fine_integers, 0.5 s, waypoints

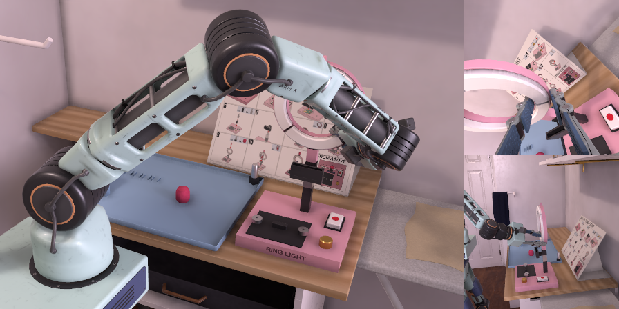R 552 -331 252, 80 45 -38, 7 -71 -70, 34. Base. Camera -559 -526 754, 82 34 -45, 41 -91 5
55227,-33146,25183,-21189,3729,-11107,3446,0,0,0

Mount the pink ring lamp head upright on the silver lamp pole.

55706,-33158,24606,-21307,3866,-10832,0,5,-3,3
